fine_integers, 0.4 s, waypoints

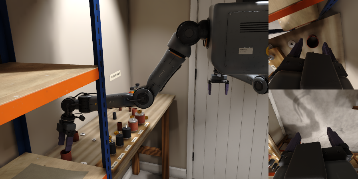R 535 8 180, 0 0 -100, 0 -100 0, 94. L -46 834 82, -17 16 -97, 68 73 0, 69. Base. Camera -1079 329 668, 95 14 -27, 13 -99 -4
53460,827,18044,-31414,2,1,9400,-4630,83419,8199,-10681,-27150,-1280,6930,0,0,0

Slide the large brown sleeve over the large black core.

53463,816,18047,-31416,2,-1,9400,-4635,83421,3582,-10682,-27136,-1287,6930,10,-20,2
